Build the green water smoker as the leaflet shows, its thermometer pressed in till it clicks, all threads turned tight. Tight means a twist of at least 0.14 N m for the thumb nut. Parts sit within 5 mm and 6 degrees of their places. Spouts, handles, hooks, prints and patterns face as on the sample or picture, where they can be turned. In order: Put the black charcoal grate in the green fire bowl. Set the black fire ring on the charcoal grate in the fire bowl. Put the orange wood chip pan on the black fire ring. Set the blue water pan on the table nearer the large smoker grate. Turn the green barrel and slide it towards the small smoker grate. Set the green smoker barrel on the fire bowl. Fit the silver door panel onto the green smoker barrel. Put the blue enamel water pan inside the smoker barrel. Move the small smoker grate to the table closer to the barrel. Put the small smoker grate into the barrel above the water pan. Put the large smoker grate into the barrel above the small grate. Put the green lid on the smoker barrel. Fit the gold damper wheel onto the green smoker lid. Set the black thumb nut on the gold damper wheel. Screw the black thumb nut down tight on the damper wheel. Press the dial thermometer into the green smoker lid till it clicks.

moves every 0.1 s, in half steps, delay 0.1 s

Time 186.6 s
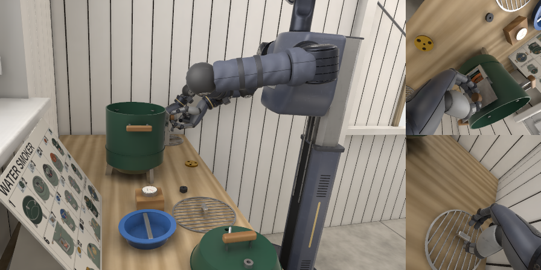C517 R464609616500600499404500471034t515522624i523572625m506572625r490540566l479539560e562555649 L479570523404498472502400503013t515467624i524437625m507440625r490457556l478458551e502526468

L500532500501500496500
L500534500501500496500
L500530500
L500522500501500498500
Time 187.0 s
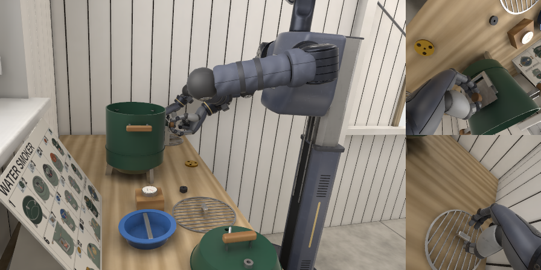C517 R464609616500600499404500471034t515522624i523572625m506572625r490540566l479539560e562555649 L479577522404500472499400502013t515467624i524437625m507440625r490457556l478458551e503529468

L501516498
L501508498
hold
L500500500
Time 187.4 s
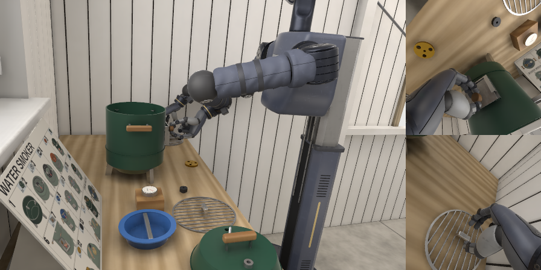C517 R464609616500600499404500471034t515522624i523572625m506572625r490540566l479539560e562555649 L479580522404501472499400502013t515467624i524437625m507440625r490457556l478458551e504531469

Li498511496
Lt501487496i499508497m500505498
L502500501t500496499i500503499m500502499
Lt500501500i500499500m500499500
L503500500t500502500i499498500m500498500
L507500501t500503500i499497500m500497500
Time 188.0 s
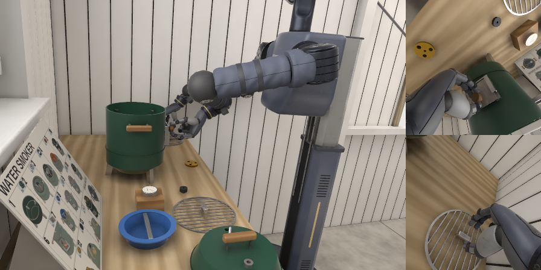C517 R464609616500600499404500471034t515522624i523572625m506572625r490540566l479539560e562555649 L479580523404501472499400502015t516468624i524437625m507439625r490457556l478458551e504531469

L526498506t500504500i500496500m500496500e510530503
L549500512502498501500t500512500i500489500m500488500r500502503l500500503e519554508
L567504506515484504500t500512500i500490500m500488500r500503504l500501503e509522530
L570508493529470509500i500494500m500491500r500502507l501502506e491464549
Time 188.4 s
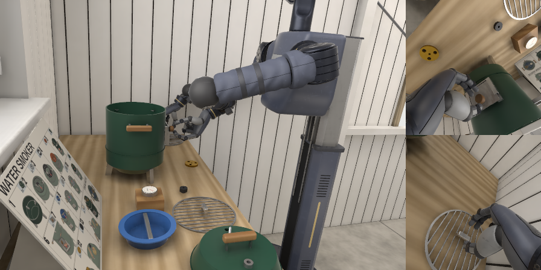C517 R464609616500600499404500471034t515522624i523572625m506572625r490540566l479539560e562555649 L484580524404501471499400501028t515474625i524430625m507433625r490458557l478458552e506537470

L549512465537460512500l500501503e486452527
L526518441541454513500r500500504l500500503e492474488
L510522425544452513500l500500502e497498451
L499520419545452514500r500500502e503510427
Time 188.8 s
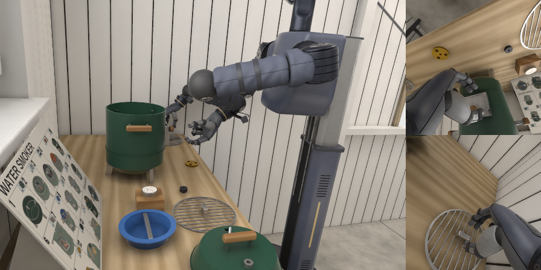C517 R464610617500600499404500471034t515522624i523572625m506572625r490540566l479539560e562555649 L496583517415503447510403477044t515483624i524424625m507424625r490460564l478460557e504531474

L493520417544452516500
L489520416544454516500l501500501
L485520415543454514500
L480518414543454514500l500501501
